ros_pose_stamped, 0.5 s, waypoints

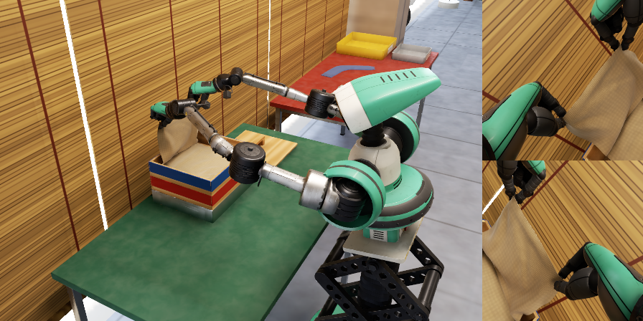R 803 -99 309, 44 4 -90, 77 50 40, 0, tips 14 36 125, 17 48 125, 7 45 63, -10 43 56, -22 42 51. L 799 91 315, 41 -6 -91, -81 42 -40, 0, tips 7 -45 123, 18 -46 124, 6 -45 63, -10 -43 56, -22 -42 51. Base. Camera -245 1289 1095, 44 -74 -51, -86 -51 -1
right_pose: {position: {x: 0.8031, y: -0.0992, z: 0.3095}, orientation: {x: 0.485, y: 0.845, z: 0.131, w: 0.186}}
right_gripper: {position: 0.0000}
right_thumb: {thumb_x: 0.0136, thumb_y: 0.0361, thumb_z: 0.1253}
right_index: {index_x: 0.0172, index_y: 0.0483, index_z: 0.1247}
right_middle: {middle_x: 0.0066, middle_y: 0.0447, middle_z: 0.0630}
right_ring: {ring_x: -0.0101, ring_y: 0.0427, ring_z: 0.0557}
right_little: {little_x: -0.0218, little_y: 0.0415, little_z: 0.0509}
left_pose: {position: {x: 0.7995, y: 0.0908, z: 0.3153}, orientation: {x: -0.520, y: 0.827, z: -0.137, w: 0.165}}
left_gripper: {position: 0.0000}
left_thumb: {thumb_x: 0.0065, thumb_y: -0.0451, thumb_z: 0.1228}
left_index: {index_x: 0.0178, index_y: -0.0460, index_z: 0.1238}
left_middle: {middle_x: 0.0065, middle_y: -0.0450, middle_z: 0.0627}
left_ring: {ring_x: -0.0102, ring_y: -0.0432, ring_z: 0.0560}
left_little: {little_x: -0.0220, little_y: -0.0418, little_z: 0.0510}
base: {forward: 0.0000, left: 0.0000, turn_left: 0.000}

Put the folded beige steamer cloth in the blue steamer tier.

right_pose: {position: {x: 0.7126, y: -0.0999, z: 0.2577}, orientation: {x: 0.524, y: 0.849, z: 0.020, w: 0.065}}
right_thumb: {thumb_x: 0.0163, thumb_y: 0.0510, thumb_z: 0.1208}
right_index: {index_x: 0.0188, index_y: 0.0377, index_z: 0.1207}
right_middle: {middle_x: 0.0067, middle_y: 0.0445, middle_z: 0.0627}
right_ring: {ring_x: -0.0106, ring_y: 0.0421, ring_z: 0.0560}
right_little: {little_x: -0.0213, little_y: 0.0413, little_z: 0.0514}
left_pose: {position: {x: 0.7032, y: 0.0908, z: 0.2582}, orientation: {x: -0.557, y: 0.829, z: -0.027, w: 0.043}}
left_gripper: {position: 0.0005}
left_thumb: {thumb_x: 0.0160, thumb_y: -0.0542, thumb_z: 0.1203}
left_index: {index_x: 0.0192, index_y: -0.0362, index_z: 0.1193}
left_middle: {middle_x: 0.0065, middle_y: -0.0450, middle_z: 0.0626}
left_ring: {ring_x: -0.0108, ring_y: -0.0427, ring_z: 0.0556}
left_little: {little_x: -0.0214, little_y: -0.0410, little_z: 0.0513}
